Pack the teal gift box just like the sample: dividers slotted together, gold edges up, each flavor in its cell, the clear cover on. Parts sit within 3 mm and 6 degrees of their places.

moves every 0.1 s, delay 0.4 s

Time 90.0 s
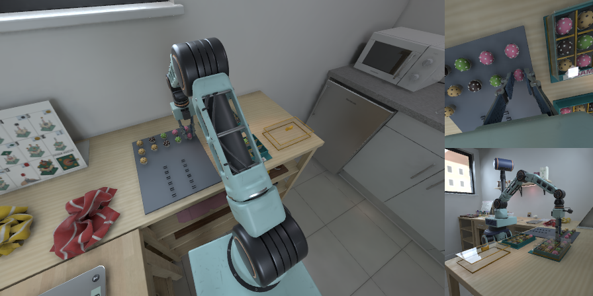C549 R455646403500600500589499545027e487536331

R557489496
R563496496499501500500
R564499496
R562500497
R563500496
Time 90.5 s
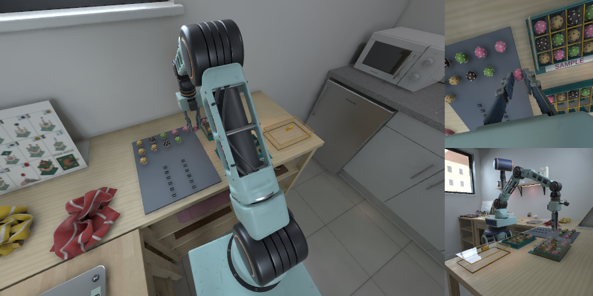C549 R473633402500600501589499545027e498525326

R562500496
R563501497
R561502497
R555504497
R543507498
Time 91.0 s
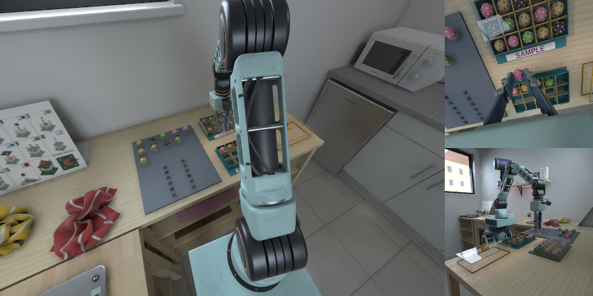C549 R505633400500600501590500544027e513520323

R527510499
R512510499
R503508499
R500506500
hold
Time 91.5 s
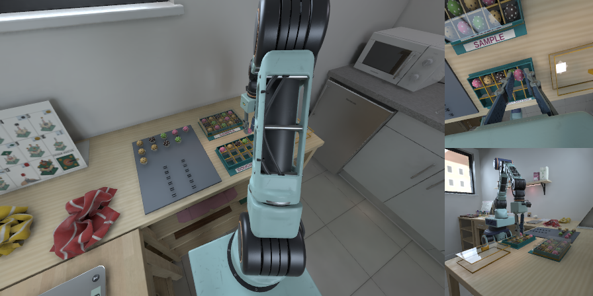C549 R533636399499600501590500544027e523521324

R500501500
hold
R499501500499500500500
hold
hold
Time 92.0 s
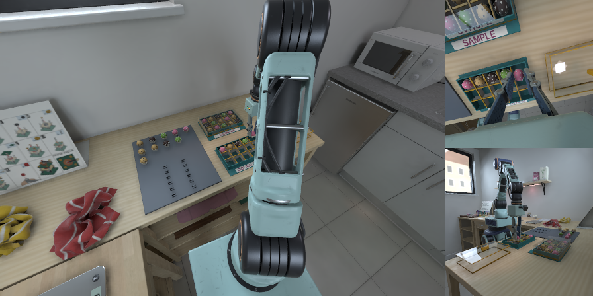C549 R536639399500600501590500544027e524522325

hold
R501506500
R501513499
R501513499
R500509499
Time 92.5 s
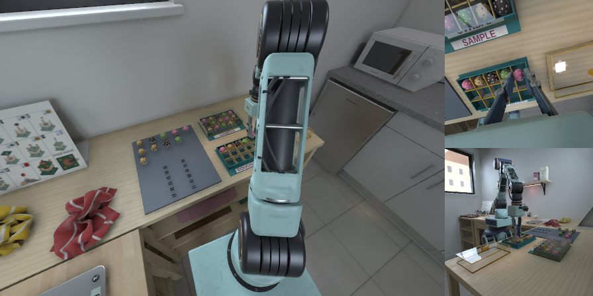C549 R535640399500600500590500544027e524522326

R500505500
R500502500
hold
hold
R500500500500500500507
